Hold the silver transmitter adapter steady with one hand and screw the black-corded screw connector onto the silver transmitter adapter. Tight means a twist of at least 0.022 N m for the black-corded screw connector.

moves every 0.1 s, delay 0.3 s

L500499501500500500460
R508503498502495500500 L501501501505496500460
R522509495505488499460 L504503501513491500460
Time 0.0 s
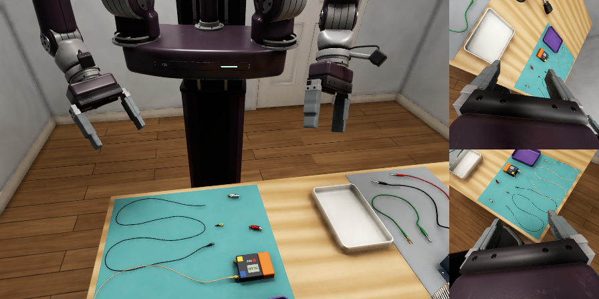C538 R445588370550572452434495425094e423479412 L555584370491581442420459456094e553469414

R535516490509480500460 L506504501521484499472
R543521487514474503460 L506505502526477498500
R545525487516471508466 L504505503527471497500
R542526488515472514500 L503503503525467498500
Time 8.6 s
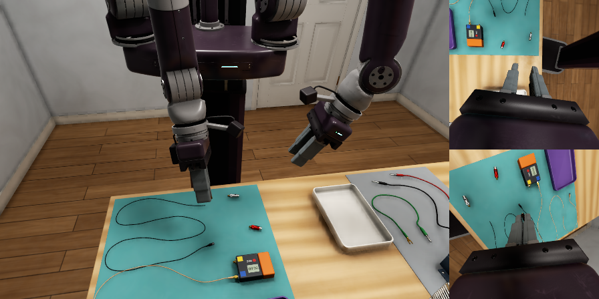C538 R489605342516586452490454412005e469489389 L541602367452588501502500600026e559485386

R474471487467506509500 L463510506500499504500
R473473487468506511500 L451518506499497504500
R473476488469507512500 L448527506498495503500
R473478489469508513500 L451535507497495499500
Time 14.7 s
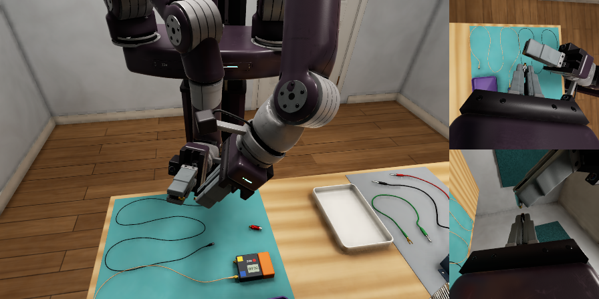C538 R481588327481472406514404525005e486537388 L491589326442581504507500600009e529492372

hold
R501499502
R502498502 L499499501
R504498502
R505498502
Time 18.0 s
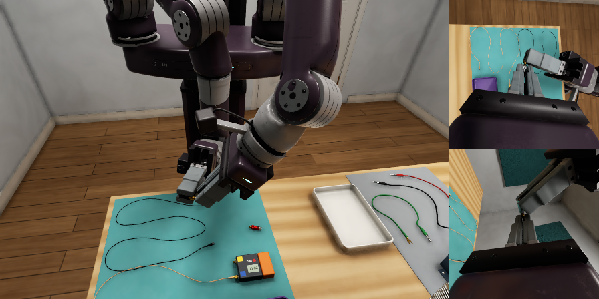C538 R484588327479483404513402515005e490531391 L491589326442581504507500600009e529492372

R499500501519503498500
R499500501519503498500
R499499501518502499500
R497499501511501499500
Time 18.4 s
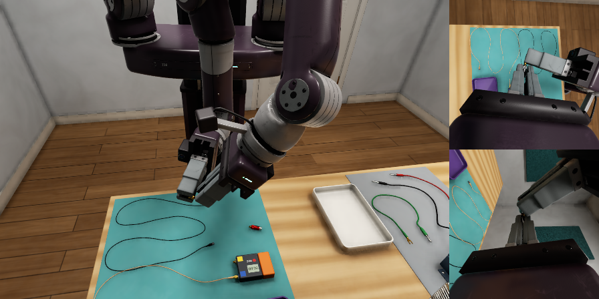C538 R484588327476510403511401487006e490515393 L491589326442581504507500600009e529492372

R496499501
R496499501
hold
hold
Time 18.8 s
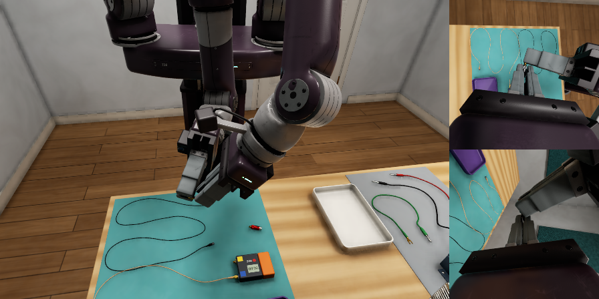C538 R484588327475527407509405470006e487506394 L491589326441581504507500600009e529492372

R499499501
R500499501500501500515
R500499501
hold
hold
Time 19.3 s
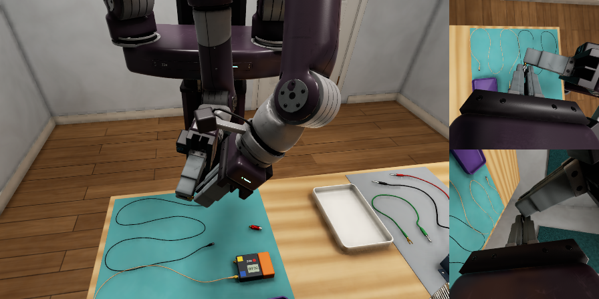C538 R484588327475527407509405470006e488506394 L491589326441581504507500600009e529492372

R500499501500499500500
R500499500500493498500
R499499499501485495500
R499500499502478493500
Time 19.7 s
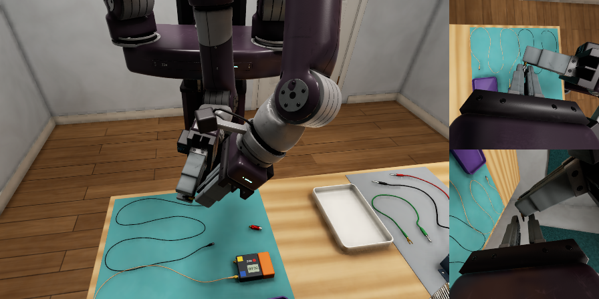C538 R484588327475527407509405470021e488506394 L491589326442581504507500600009e529492372

R500501500503473491500
R500501500503470490500
R501500501503469490500
R502500502503469490500
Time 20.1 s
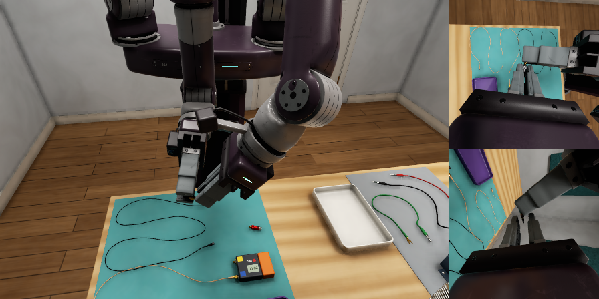C538 R485588326504530405509405471021e477503390 L491589326442581504507500600009e529492372

R502499502503470489500
R502499502503469489500
R502498503503469490500
R501498503503469490500
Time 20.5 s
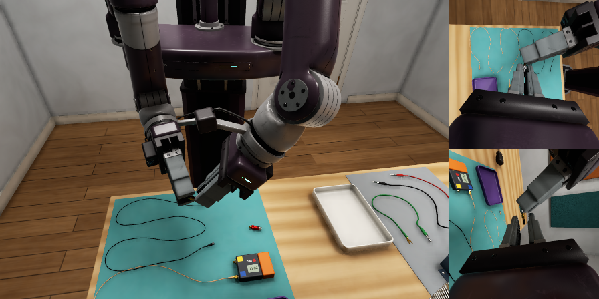C538 R485588326547530417508405471021e456503382 L491589326442581504507500600009e529492372

R501499503503469490500
R501499503503469491500
R501499503503470491500
R500499503502473492500
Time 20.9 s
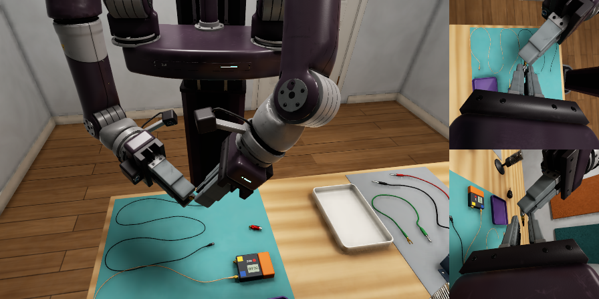C538 R486588327581523446508405470021e439509375 L491589326442581504507500600009e529492372

R500500503502477493500
R500500502502483495500
R500499502501489496500
R500498502500495498500
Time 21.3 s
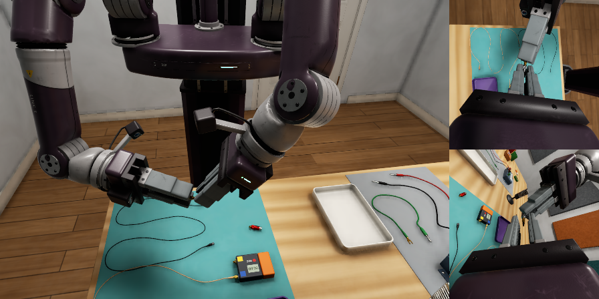C538 R486588327596516478509405471021e433517371 L491589326442581504507500600009e529492372

hold
R501499501
hold
hold
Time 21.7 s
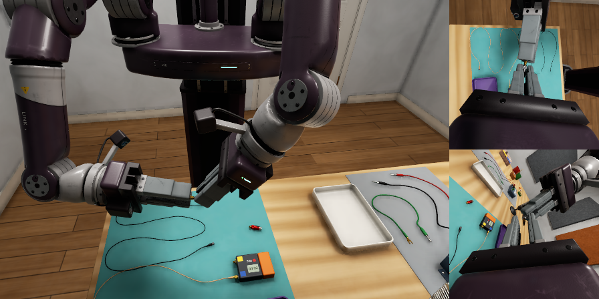C538 R486588328599512492509405470021e432524369 L491589326442581504507500600009e529492372

hold
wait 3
R501499501478497501500
R501499501456495503500
R500499501447494504500
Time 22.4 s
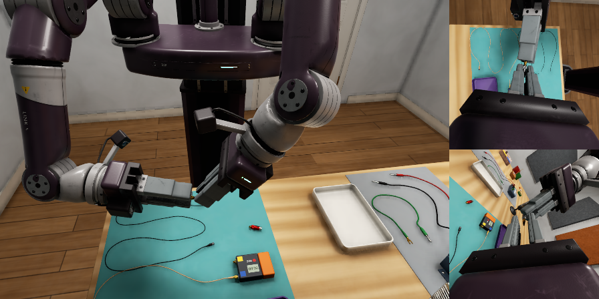C538 R487588327599512492509405470021e432524369 L491589326442581504507500600009e529492372

R500499501446494504500
R500499501446494504500
R500499501446494504500
R500500501446494504500
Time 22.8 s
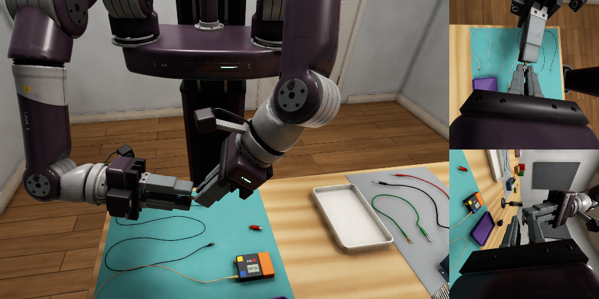C538 R487588327599512492514409539021e432525370 L491589326442581504507500600009e529492372

R500500501446493504500
R500499501446493504500
R501499501446494503500
R501499501446494503500
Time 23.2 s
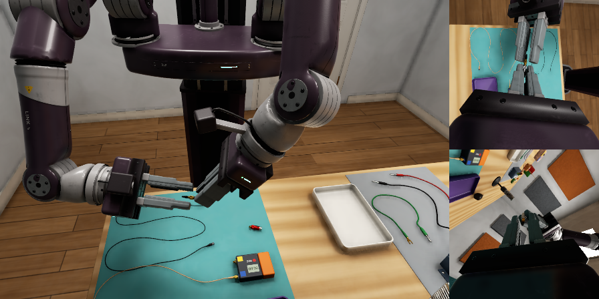C538 R487588327599512492511464593021e433526371 L491589326442581504507500600009e529492372

R500499501447494504500
R500499501446494504500
R500499501446494503500
R500499501446494503500
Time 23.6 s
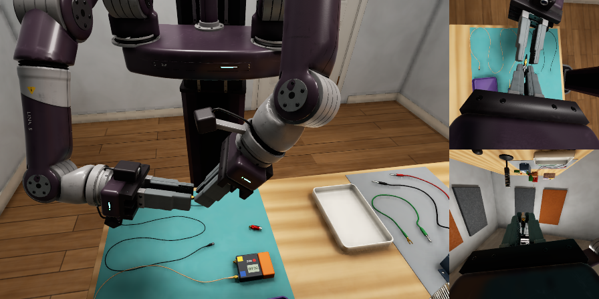C538 R487588327599511493503532595021e433527372 L491589326442581504507500600009e529492372

R500499501446494504500
R500499501446494504500
R500499501446494503500
R500499500446494503500
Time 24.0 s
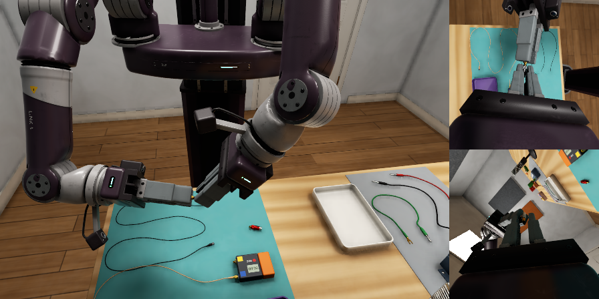C538 R487588327599512493492593535021e433528374 L491589326442581504507500600009e529492372

R500499500447494503500
R501499501447494504500
R501499501446494504500
R500499501446494503500
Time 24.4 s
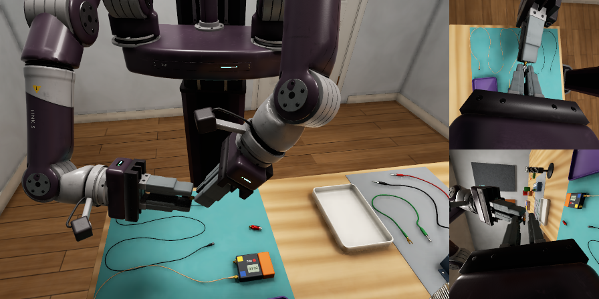C538 R487588327599511492486590459021e433530376 L491589326442581504507500600009e529492372

R500499501446494503500
R500500501446494503500
R500499501450494503500
R500499502468496502500
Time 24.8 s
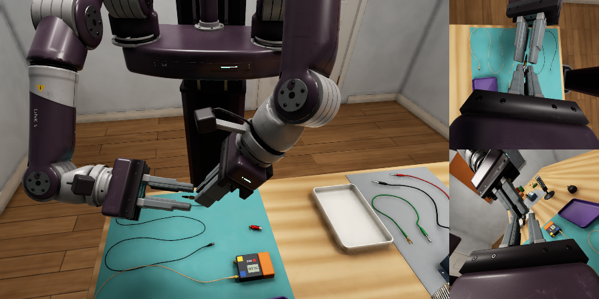C538 R487588327599511492489534406021e434533379 L491589326442581504507500600009e529492372

hold
R500499501498500500500
hold
hold
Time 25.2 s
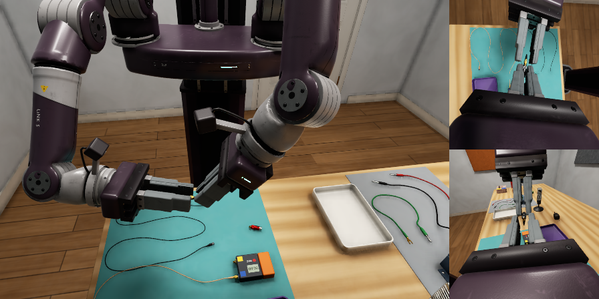C538 R487588327599511492494486401021e434534381 L491589326442581504507500600009e529492372

R501500502
R502500502500500500495
hold
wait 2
R500499501500500500485
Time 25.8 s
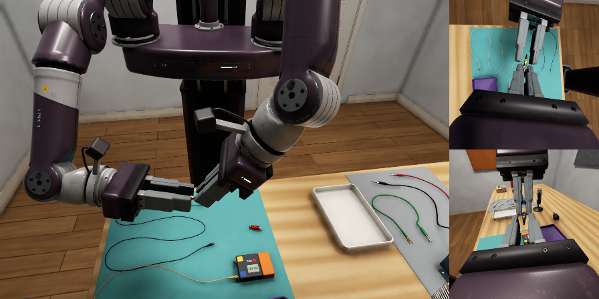C538 R487589327599511492494486401017e434535381 L491589326442581504507500600009e529492372

hold
hold
hold
hold
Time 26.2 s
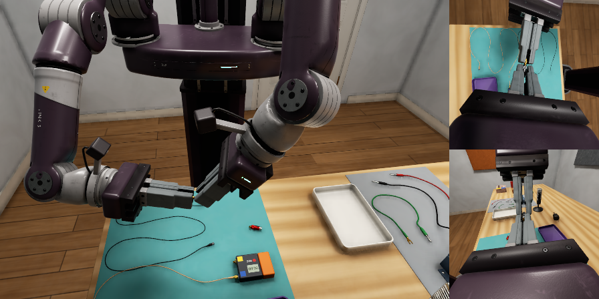C538 R487589327599511492494486401005e434535381 L491589326442581504508500600009e529492372

hold
R500499501523502499500
R500499501546505497500
R500499501556507497500
R500499501556507497500
R500499501556506496500
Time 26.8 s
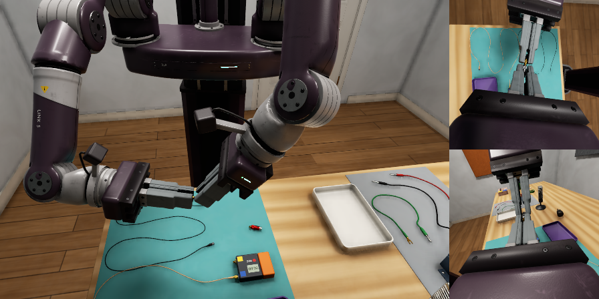C538 R487589327599511493491518402005e434533379 L491589326442581504507500600009e529492372

R500499501557507496500
R500499501557507497500
R500499501556507497500
R500500501556506497500
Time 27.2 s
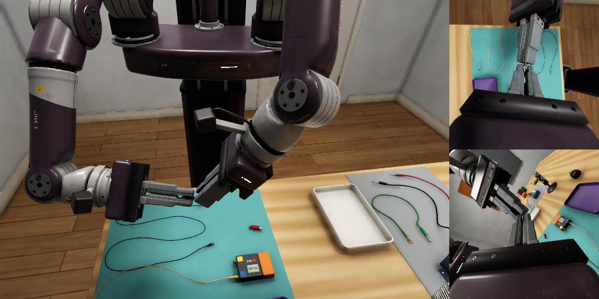C538 R487589327599511493487584448005e433531376 L491589326442581504507500600009e529492372

R500500501556506497500
R500500501557507497500
R500499500557507497500
R500500501557507496500
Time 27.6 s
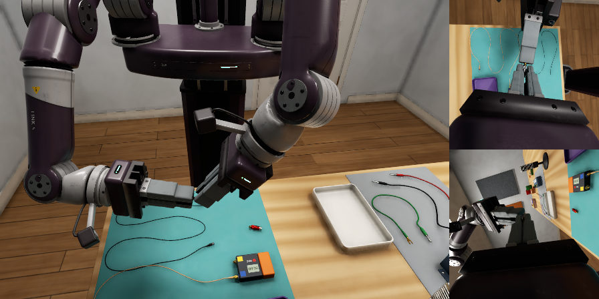C538 R487589327599511493491596528005e433529374 L491589326442581504507500600009e529492372

R500500501556506496500
R500500501556506497500
R500500501557506497500
R500499501557507497500
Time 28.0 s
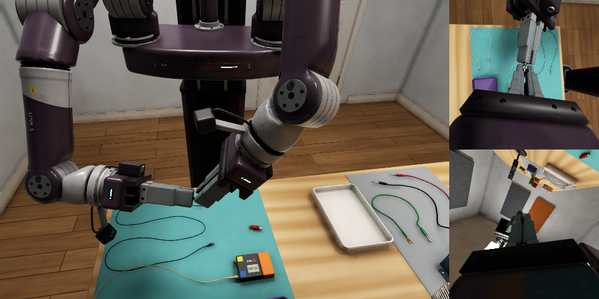C538 R487589327599511492502544590006e433527372 L491589326442581504507500600009e529492372

R501499501556506497500
R501499501556506496500
R500500501557506496500
R500500501557507496500
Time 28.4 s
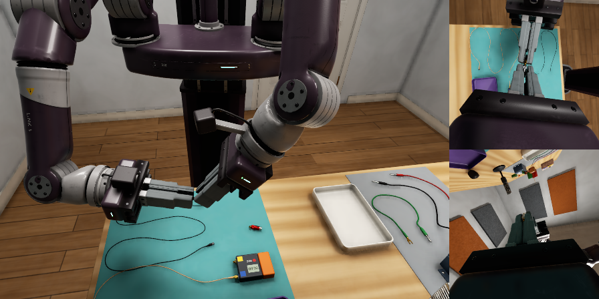C538 R487589327599512492511464593005e433525370 L491589326442581504508500600009e529492372

R500500501556507497500
R500499502556506497500
R501499502557506496500
R501499501557507496500
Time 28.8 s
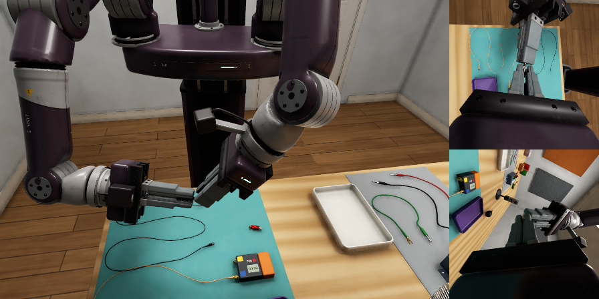C538 R487589327599511492514407535006e433525369 L491589326442581504508500600009e529492372

R501499501553506496500
R500499501533504498500
R500499502513502499500
hold
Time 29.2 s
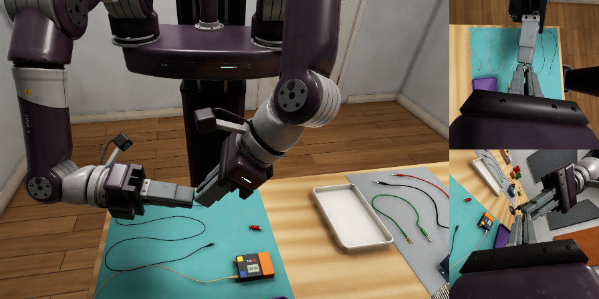C538 R488589327599511492507410456006e433524368 L491589326442581504508500600009e529492372

hold
R500499501499499500510
hold
hold
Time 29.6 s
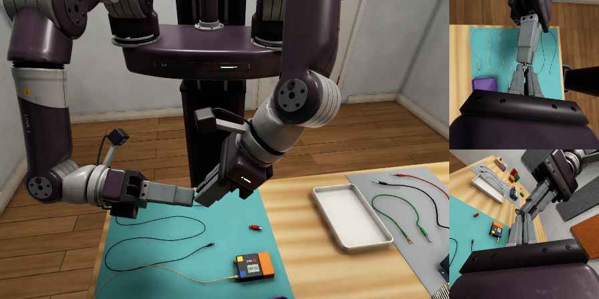C538 R488589327599511492505416446006e433524368 L491589326442581504508500600009e529492372

hold
R501499501496500501500
R501499501477498502500
R500499501457495503500
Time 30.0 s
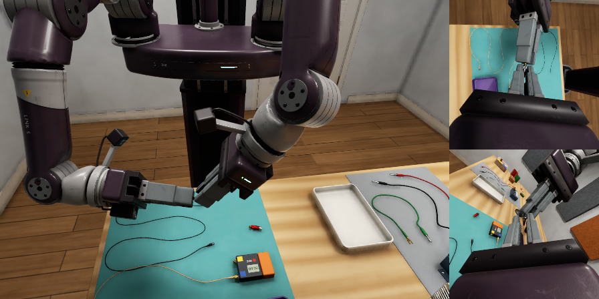C538 R488589327599511493505416446016e433524368 L491589326442581504507500600009e529492372

R500499501446494503500
R500499501443493504500
R500499501443493504500
R500499501443494504500
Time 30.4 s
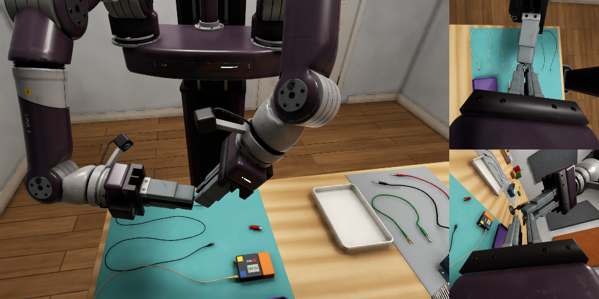C538 R488589327599511492511401495016e433525368 L491589326442581504507500600009e529492372

R500499502443494504500
R500499501443494504500
R500499501444493504500
R500499501444493504500
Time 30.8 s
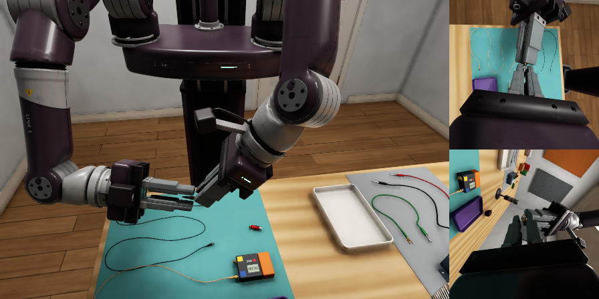C538 R488589327599511492514424563016e433525369 L491589326442581504507500600009e529492372

R500499502443494504500
R500499502443494504500
R500499501443494504500
R500499501443493504500
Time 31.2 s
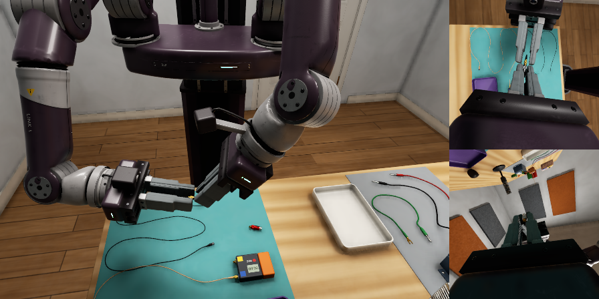C538 R488589327599511492507506600016e433526371 L491589326442581504507500600009e529492372

R500499501443493504500
R500499501443494504500
R500499501444494503500
R500499501444494503500e500508508 Le499501499
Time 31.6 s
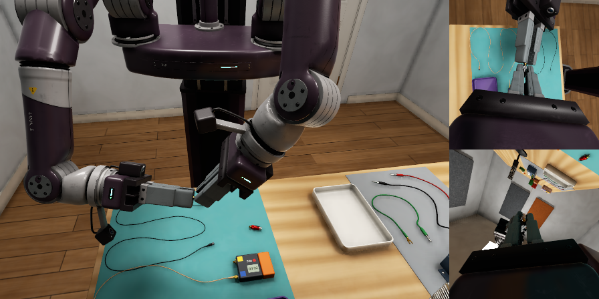C538 R488589327599512493495578563016e433527372 L491589326442581504507500600009e529492372

R500499502443493504500
R500499502443493504500
R500499501443494504500
R500499501443494503500
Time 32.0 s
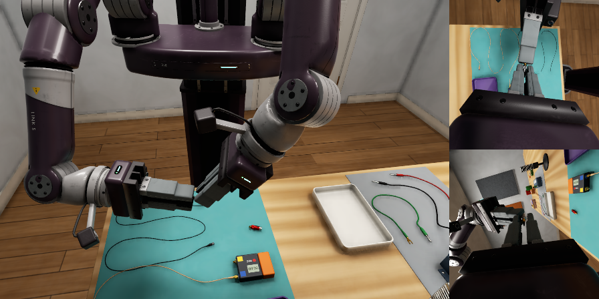C538 R488589327599511492488599496016e433529374 L491589326442581504507500600009e529492372

R500499501443493503500
R500499501444493504500
R500499501444494504500
R500499501447494503500
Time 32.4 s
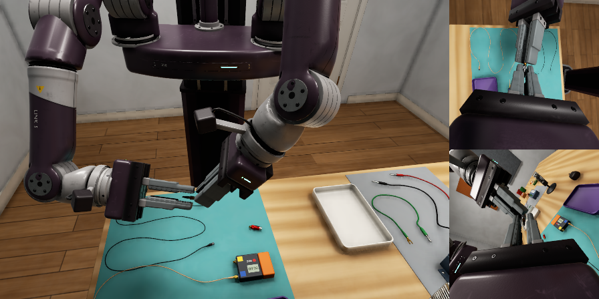C538 R487589327599511493488554417016e434532378 L491589326442581504507500600009e529492372

R500499501466496502500
hold
R500499502498500500500
R500499502500500500485
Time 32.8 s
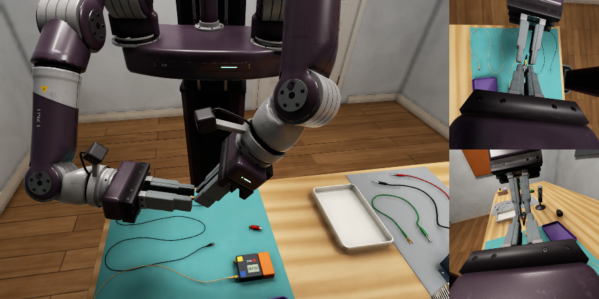C538 R487589327599512492494488401016e434534380 L491589326442581504507500600009e529492372

hold
R500499501
hold
hold
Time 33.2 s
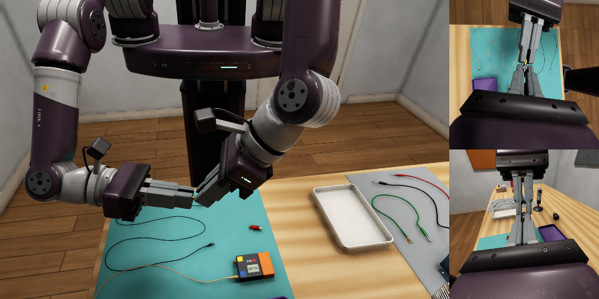C538 R487589327599512492494486401005e434534380 L491589326442581504507500600009e529492372

hold
R500499501523503498500
R500499501546505497500
R500499501556506496500
R500499501556507497500
R500499501556507497500
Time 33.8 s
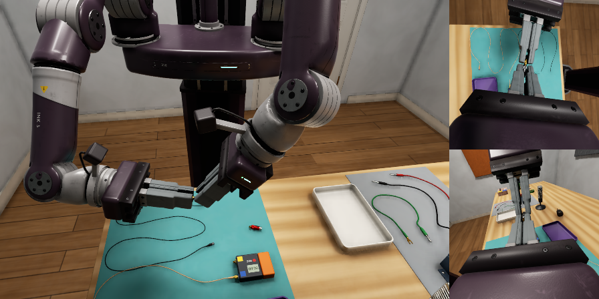C538 R487589327599511492491508401005e434534380 L491589326442581504507500600009e529492372

R500499501556507497500
R500499501556507496500
R500499501557507496500
R500499500557506497500
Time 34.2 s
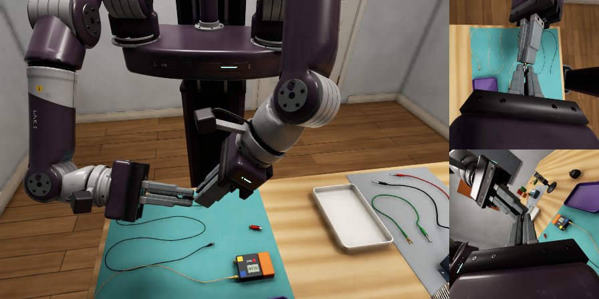C538 R487589327599511492486584448005e433530376 L491589326442581504507500600009e529492372

R500499500556506497500
R500499501556507497500
R500500501557507497500
R501500501557507496500
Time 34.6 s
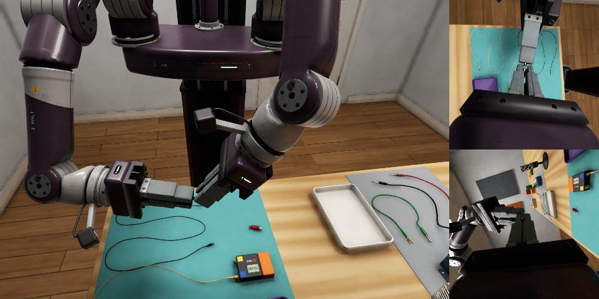C538 R487589327599511493491596528006e433528374 L491589326442581504507501600009e529492372

R501500501556506496500
R500499501556506497500
R500499501557506497500
R500499501557507497500
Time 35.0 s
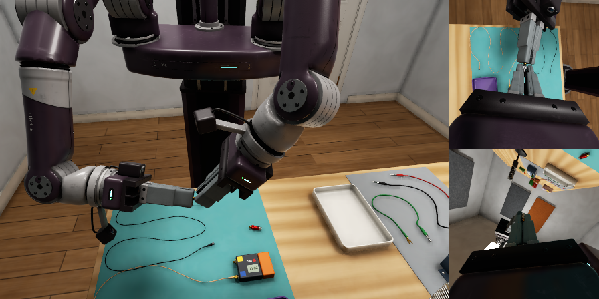C538 R487589327599511492502544590006e433527372 L491589326442581504507500600009e529492372

R501500501556507496500
R501500501556506496500
R500499501557506496500
R500499501557506496500
